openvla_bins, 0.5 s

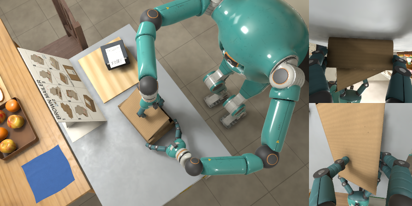R -18 33 1201, 2 41 91, 78 -57 24, 59, tips 0 -36 145, 12 40 147, -12 40 147. L 34 140 1226, -52 -48 71, -78 61 -16, 126, tips 0 82 141, 12 -82 141, -12 -84 140. Base. Camera 2018, -8 -36 -93

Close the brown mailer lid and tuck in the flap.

132 129 137 118 116 134 89 128 131 127 128 126 128 128 126 127 128 128 128 128 128 128 255 128 128 128 128 127 127 128 127 127 128 128 128
